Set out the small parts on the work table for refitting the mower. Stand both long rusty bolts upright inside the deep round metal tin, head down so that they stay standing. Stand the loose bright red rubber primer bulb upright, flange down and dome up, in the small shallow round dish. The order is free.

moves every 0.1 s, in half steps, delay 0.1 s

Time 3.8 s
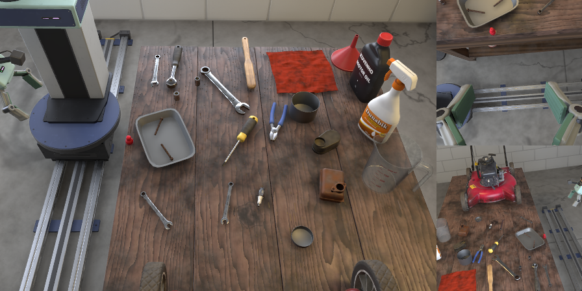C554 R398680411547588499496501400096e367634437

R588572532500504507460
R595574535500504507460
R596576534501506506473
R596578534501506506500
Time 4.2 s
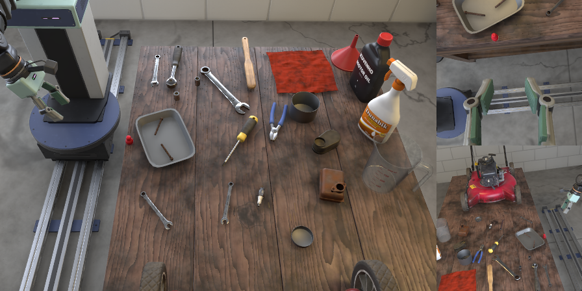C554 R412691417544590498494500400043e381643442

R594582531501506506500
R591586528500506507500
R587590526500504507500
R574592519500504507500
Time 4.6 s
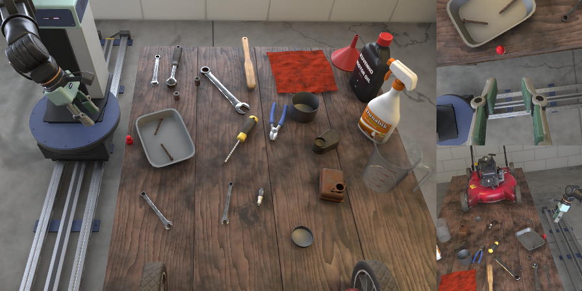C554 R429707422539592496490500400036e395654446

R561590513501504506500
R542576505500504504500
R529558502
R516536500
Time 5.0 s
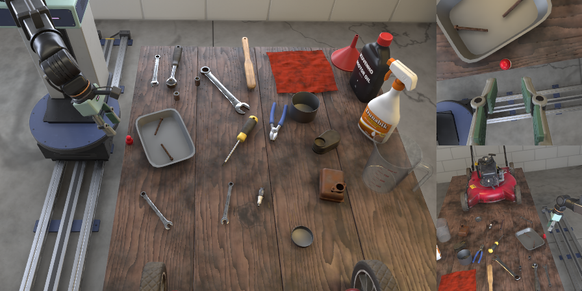C554 R437719424536593496488500401036e404664447

hold
hold
hold
R503502501
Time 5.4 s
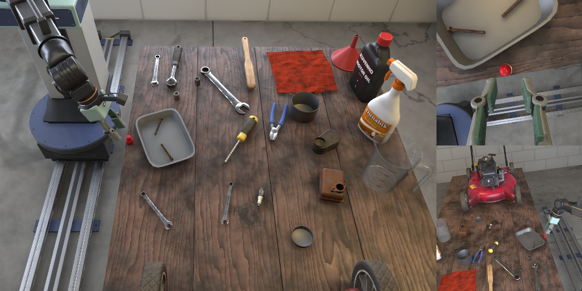C554 R439722424536593496488500401036e405666447

R512510505
R523522508501498502500
R527534507
R526540505
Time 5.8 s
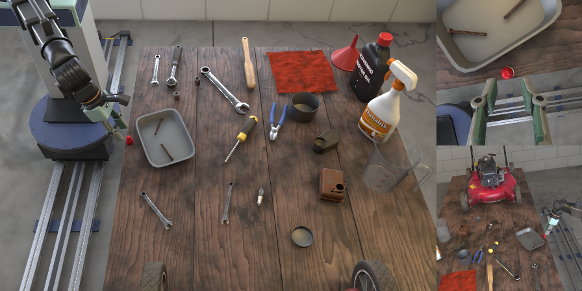C554 R441725425536593496489500401036e407668448

R520534502
R513526502
hold
R502506499
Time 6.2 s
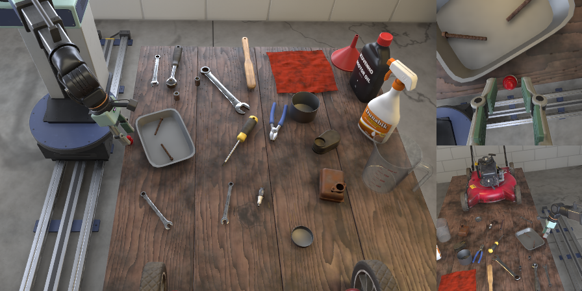C554 R444730425536593496489500401036e410672448

hold
hold
R500500500500500500473
hold
hold
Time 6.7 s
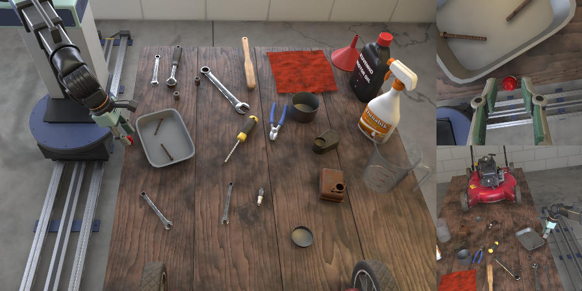C554 R444730425536593496489500401023e410673447

hold
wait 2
R500492500500500500496
R500478500500500500504
R500456500
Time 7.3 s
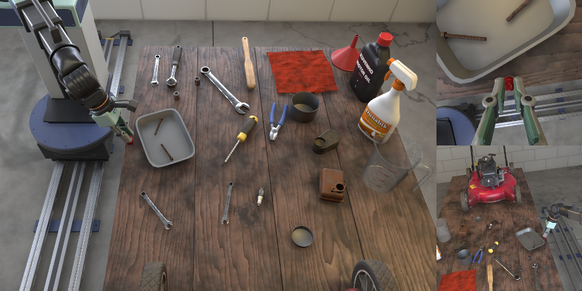C554 R444729425536593496489500401013e410672448

R500432500
R500426500
R500434500
R500456500
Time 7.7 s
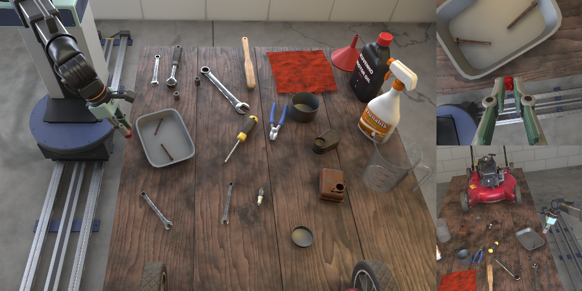C554 R444718425536593496489500401013e410663448

hold
hold
hold
hold
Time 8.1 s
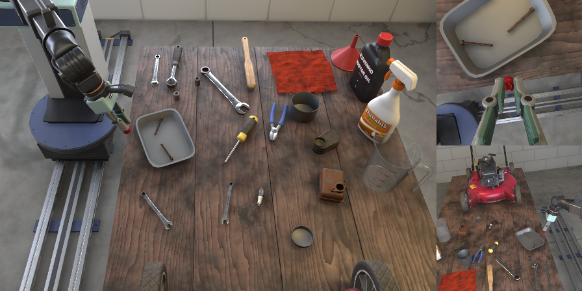C554 R444715425536593496489500401013e410660448

B501500500
B508500500
B521500500
B537500499
B549500499
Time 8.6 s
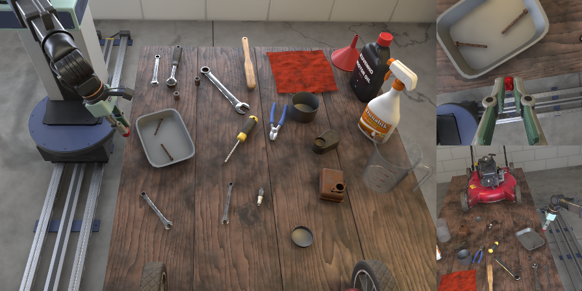C554 R444715415536593496489500401013e409660440

B557500499
B560500500
B559500500
B552500499
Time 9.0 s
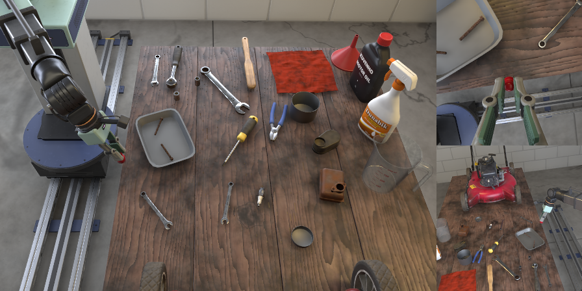C554 R444715392536593496489501401013e410660415

B542500499
B528500500
B512500500
R499498503497500499500
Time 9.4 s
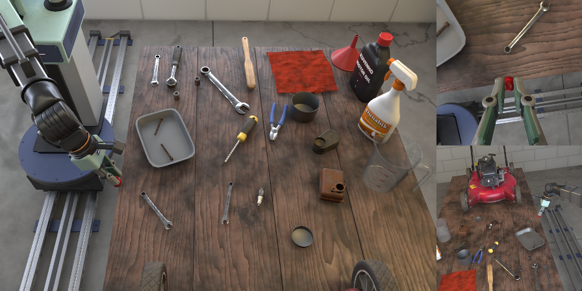C554 R444715379536593497488501401013e409660402

hold
R500500500
hold
hold
R514500496
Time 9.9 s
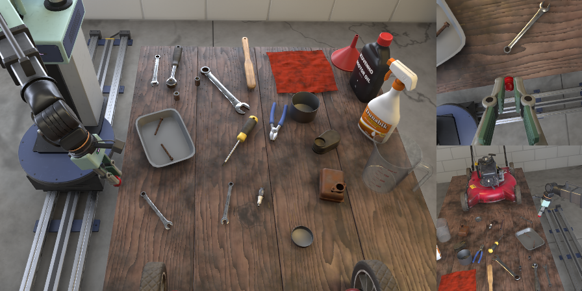C554 R444715380536593495488500401013e409660403

R532498491
R563498482500502500500
R593496473
R617496467500504500500
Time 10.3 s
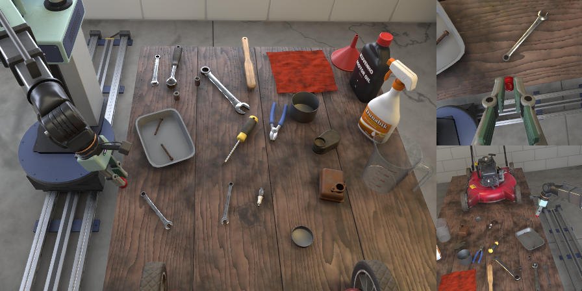C554 R454715377536593495488500401013e417660400

R629494464500504500500
R634494464
R634494464499504498500
R634494464
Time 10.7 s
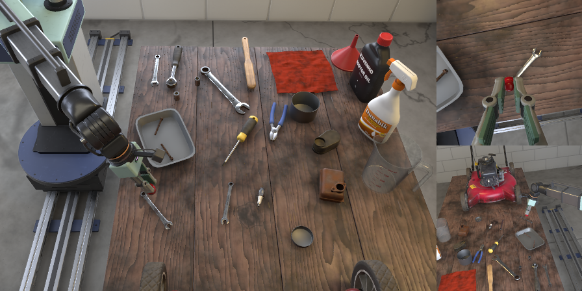C554 R473714372535593495486500401013e436660394

R634494464499504498500
R633494462500504500500
R636494463500504500500
R636494463500504500500
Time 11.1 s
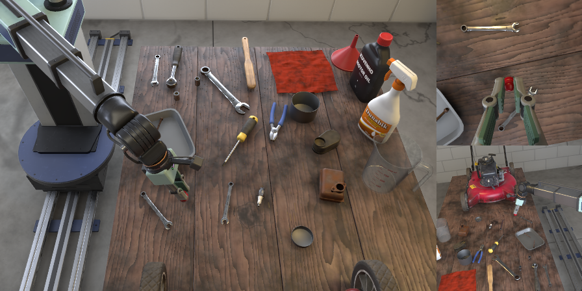C554 R495713366535593494484499401013e457659387

R636494463
R633494462500504500500
R634496464
R634496464499504498500
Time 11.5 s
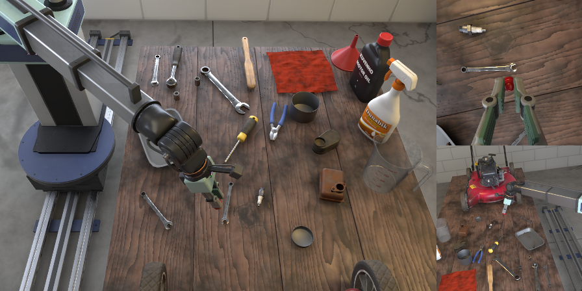C554 R517712360535593493482499402013e478658381

R634496464499504498500
R636494463
R635496461500504500500
R636500463500504500500
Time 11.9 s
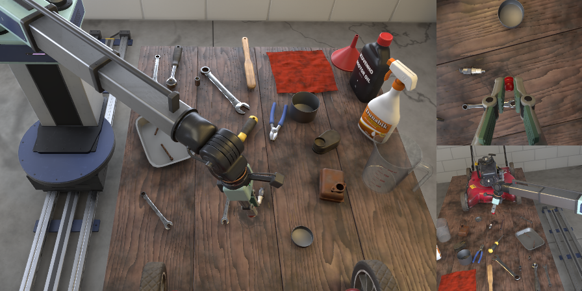C554 R539711354535593492480499402013e499658375

R633508462
R628526465501504497500
R616546469
R585570476499504498500
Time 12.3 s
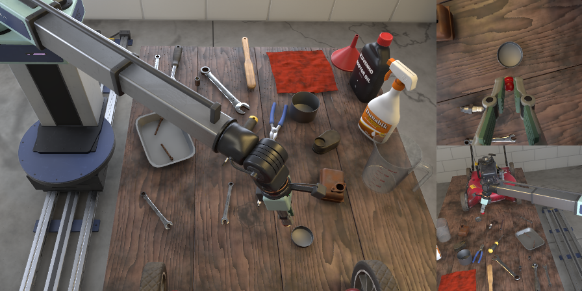C554 R560715349535593492478500403013e520661369

R554582485500504500500
R526574494
R511556498
R502534499
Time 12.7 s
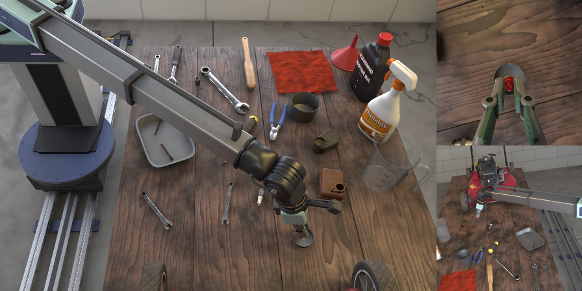C554 R567727347535593491476500403013e527671367

R500518500
hold
hold
hold
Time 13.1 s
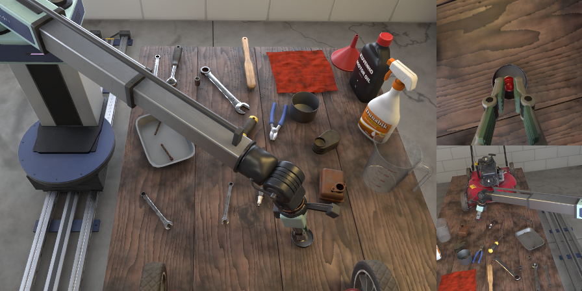C554 R567729347535593491476500403013e527674367

hold
R500500500500500500512
hold
hold
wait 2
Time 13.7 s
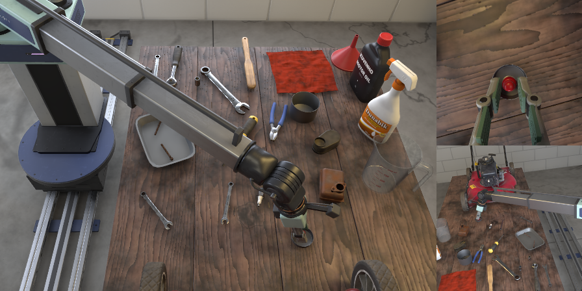C554 R567729347535593491476500403025e527674367

hold
R500494500
R500484500
R497462502500498500500
R491436508500494500500
R474422522502486496500
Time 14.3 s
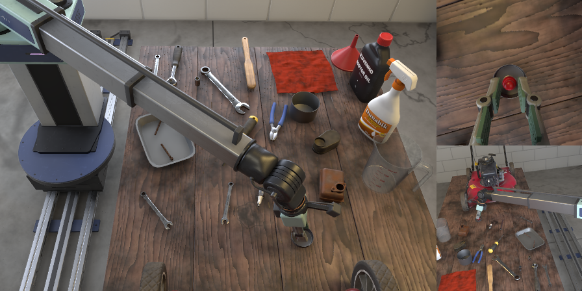C554 R567726347535593491476500403025e526669367

R448422546503474494500
R422440569506464490500
R405460583506458490500
R395478589506456490500
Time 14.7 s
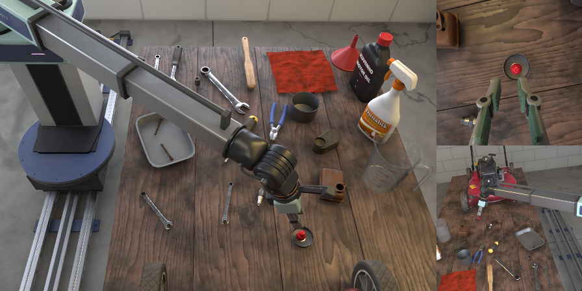C554 R558714355539592498491502400025e513660372

R393492590506454490500
R392500593508454491500
R392504593508454491500
R392504593508454491497
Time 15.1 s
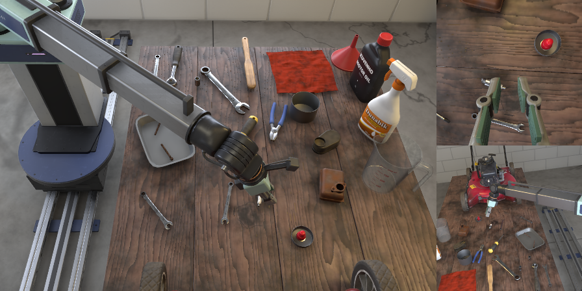C554 R538712371543589514519506402025e494661379

R391504591506456490500
R392504593506456490500
R390504594507456489500
R390504594508454491500
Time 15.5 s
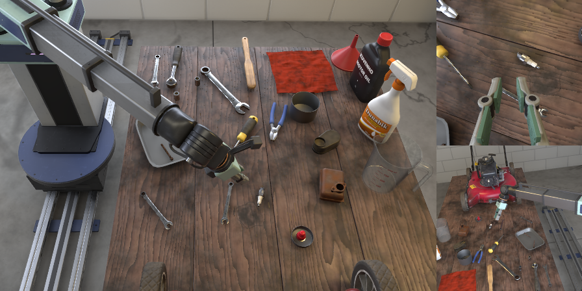C554 R523713384543586526540507409022e477663386

R389504592508454491500
R391504591507454492500
R392504593506454490500
R392504593506454490500
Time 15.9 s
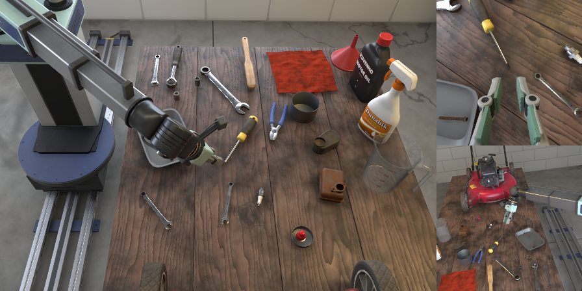C554 R505714399540583540563507422022e462665394

R390504594507454489500
R389506592508456491500
R389508592508456491500
R391516591507456492500
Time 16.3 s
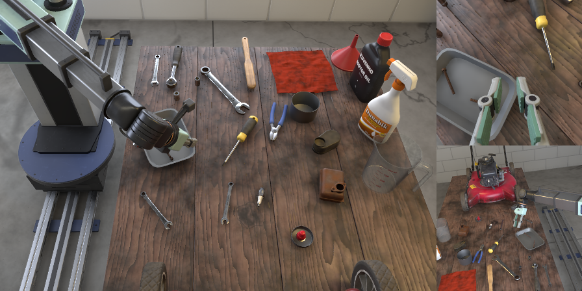C554 R487715414533579552580505441022e448668402

R395526589507454492500
R405544579507456492500
R423562563507460492500
R447566545505466493500
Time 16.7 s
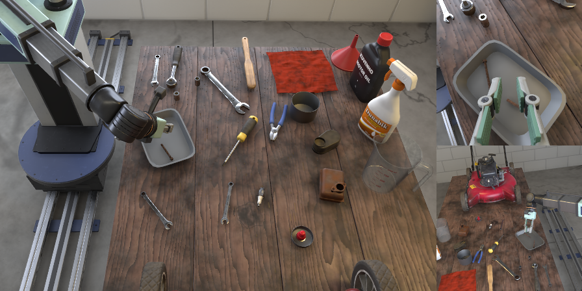C554 R468721429522575563594502465022e438674410

R468558525504476495500
R483538515501484497500
R493520504
R497508502500496500500
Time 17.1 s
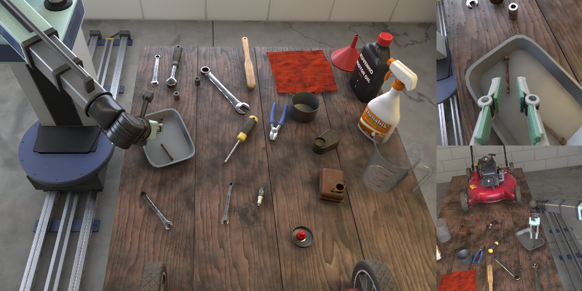C554 R464728432517573566597500476022e437681411

hold
hold
hold
R500502500
R500508500
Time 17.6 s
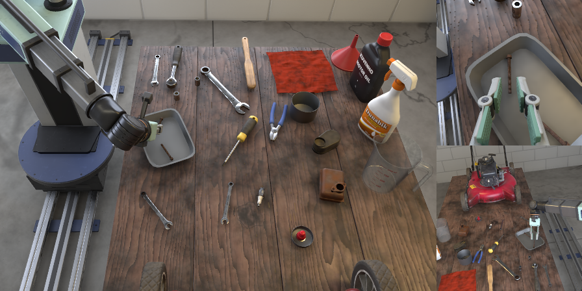C554 R464729432516573566597500477022e437682411

R501512502
R501514502
R501514502
R500514500
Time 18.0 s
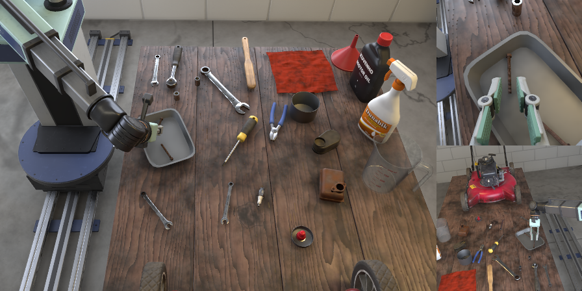C554 R464731432516573566597500477022e437683411

R500514500
R500512500
R500512500
R500512500
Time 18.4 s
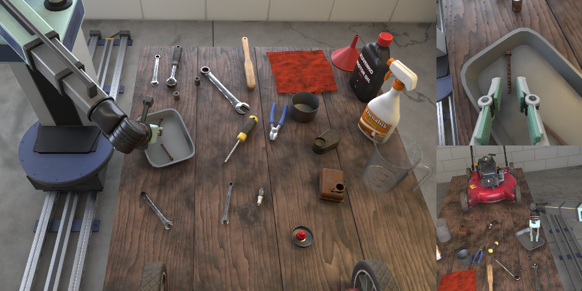C554 R464733432516573566597500477022e437685411

R500500500
hold
hold
hold
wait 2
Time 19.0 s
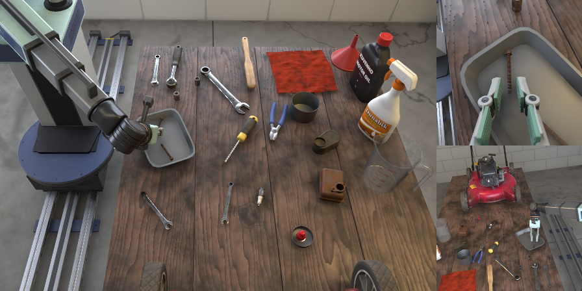C554 R464733432516573566597500477022e437685411

R500500500500500500490
R498500501500500500490
R498500501500500500490
R498500501500500500484
R500500500
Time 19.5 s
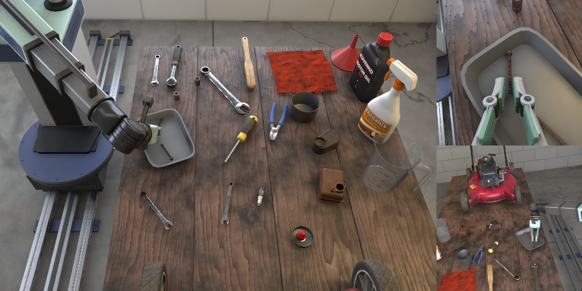C554 R464733432516573566597500477005e437685411

hold
hold
R500490500
R501474497
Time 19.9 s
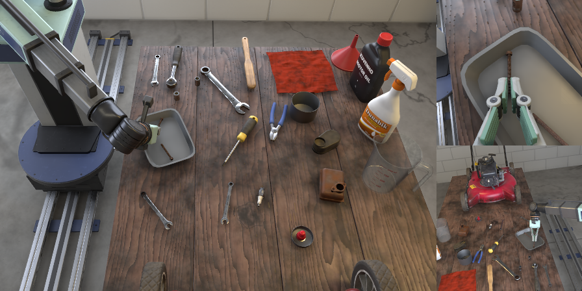C554 R464732432516573566597500477004e437685411

R500446493492496498500
R503420489482490492500
R520406491472482488500
R539404496466478485500
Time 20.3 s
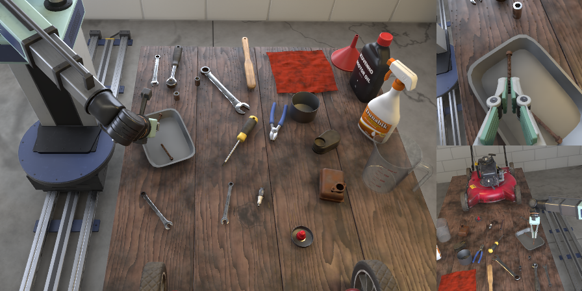C554 R465720431515579559598494483004e438674413

R566416501460476484500
R586430508460474484500
R601448515459474482500
R611464519459474482500
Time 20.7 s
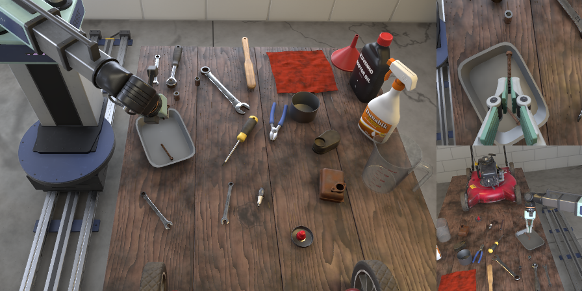C554 R477709432515588545599484498004e448658421

R614476521459476482500
R615482523459476482500
R617486522460476484500
R618488524460474484500
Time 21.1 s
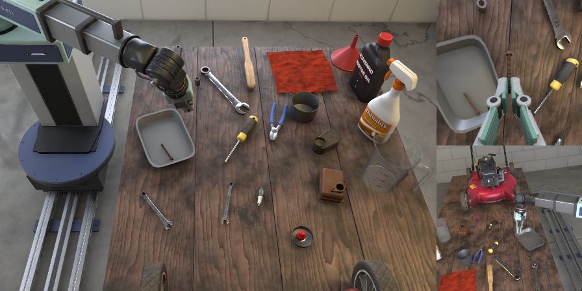C554 R495706436519594527596476516004e463652433

R618488524460474484500
R618488524459474482500
R615486523459476482500
R616486525459476482500
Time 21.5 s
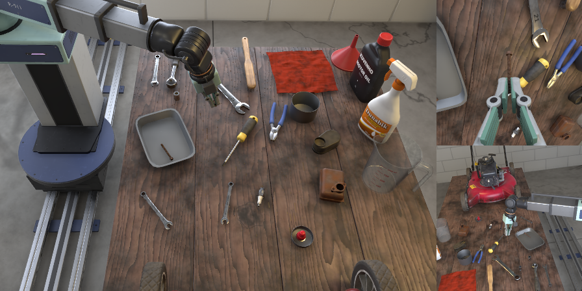C554 R514704440526596508590473535004e477650445

R616486525459474482500
R618486524459474482500
R618486524459474482500
R618486524459476482500
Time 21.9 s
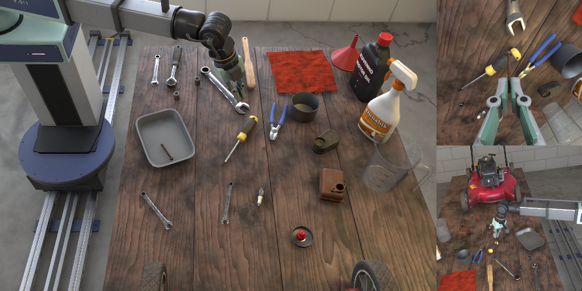C554 R533702444535593491581475554004e489649456

R618486524459476482500
R618486524459474482500
R618486524459474482500
R617488527459474485500
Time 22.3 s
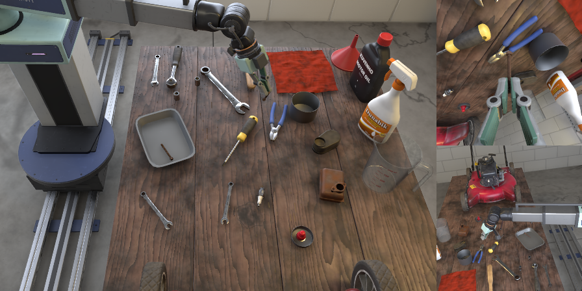C554 R553700447546585476570481569004e502651466

R617492527459474485500
R617498527460474484500
R608510523462476483500
R593524520465478483500
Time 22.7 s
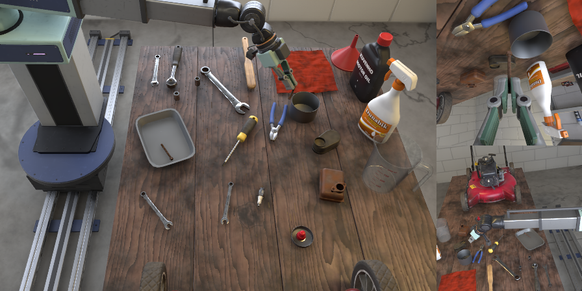C554 R571699452558574466558493581004e514656475

R569534515474484487500
R543536510484490493500
R522526506
hold
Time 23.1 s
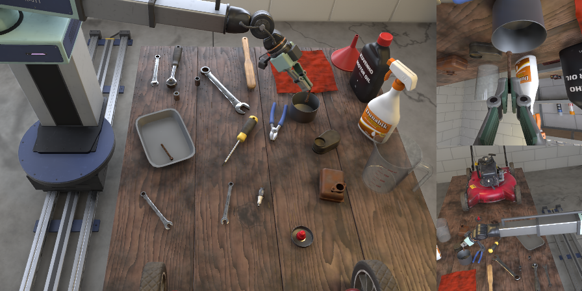C554 R580704454564567462551499586004e519665479

R503506501
hold
hold
R500512500
R500528500498500501500
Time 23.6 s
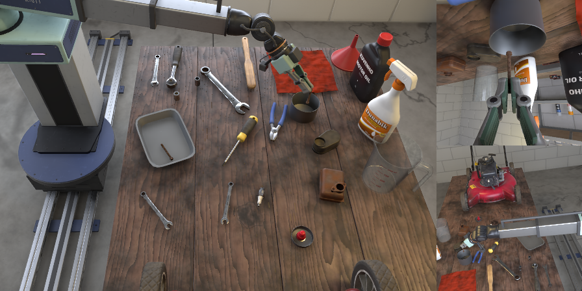C554 R581705454564567462551500586004e520666479

R500548500
R500564500497500502500
R500566500
R500560500
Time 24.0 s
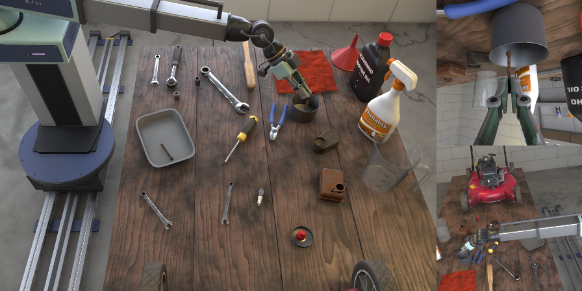C554 R581714454564566461551501586004e520674479

R500544500
R500532500
R500518500
R500512500
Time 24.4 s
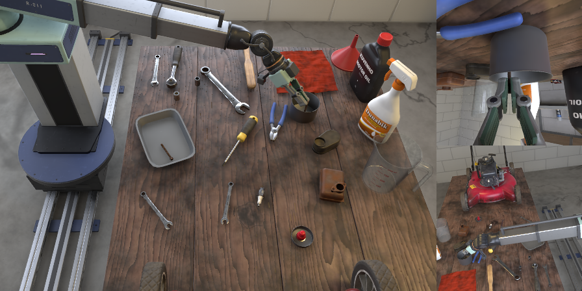C554 R581720454564566461551501586004e520679479

hold
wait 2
R500500500500500500510
R500500500500500500508
hold
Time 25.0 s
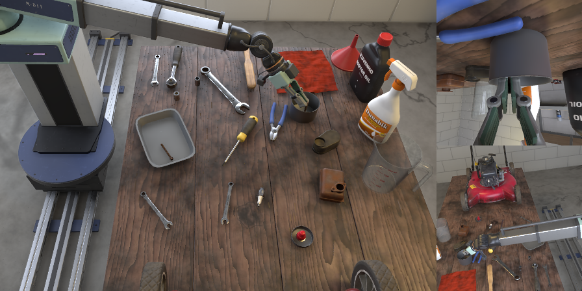C554 R581721454564566461551501586004e520680479

hold
R498500501
R493492504
R484482509
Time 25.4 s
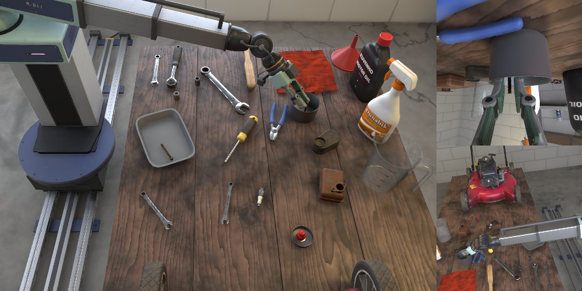C554 R581721454564566461551501586014e520679479

R472462519498496501500
R459448524494492506500
R449442527486484513500
R444444523482474520500
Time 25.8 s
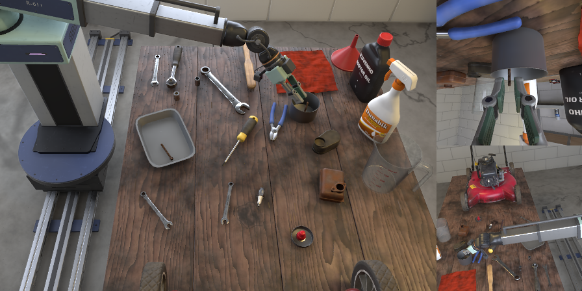C554 R576715457564567461549504587014e514673482

R438452517477468525500
R436458509476466526500
R430466504474466527500
R427474498474466527500
